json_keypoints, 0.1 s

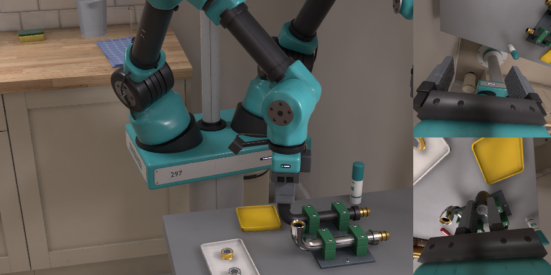R 600 -62 96, 0 0 -100, -90 44 0, 21. L 585 290 262, 0 0 -100, 0 -100 0, 94. Camera 1587 -550 730, -86 28 -42, 32 95 -2
{"right": {"points": [599.7, -62.3, 216.4, 617.9, -71.2, 96.4, 581.4, -53.3, 96.5]}, "left": {"points": [584.6, 289.7, 381.5, 584.8, 232.7, 261.5, 584.7, 346.7, 261.5]}}

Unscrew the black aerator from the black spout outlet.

{"right": {"points": [599.9, -62.4, 217.3, 609.8, -62.5, 97.3, 589.8, -62.4, 97.3]}}
